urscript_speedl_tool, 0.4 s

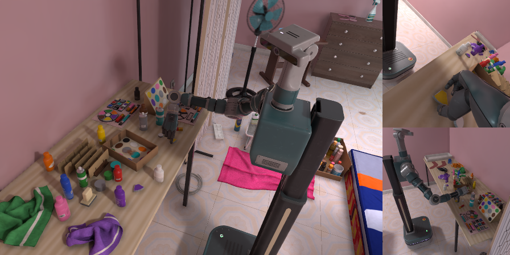R -18 964 1136, 0 100 0, -14 0 -99, 27, tips 15 17 124, 15 76 125, 6 44 75, -10 41 66, -22 39 60. Base. Camera 988, 5 61 79, 100 -9 0

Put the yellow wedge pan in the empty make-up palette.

speedl(in_tool([0.000, 0.000, 0.023, 0.00, 0.00, 0.00]), a=5)
rq_move(182)
set_thumb([0.000, 0.000, 0.000])
set_index([0.000, 0.000, 0.000])
set_middle([0.000, 0.000, 0.000])
set_ring([0.000, 0.000, 0.000])
set_little([0.000, 0.000, 0.000])
set_base([0.000, 0.000, 0.000])
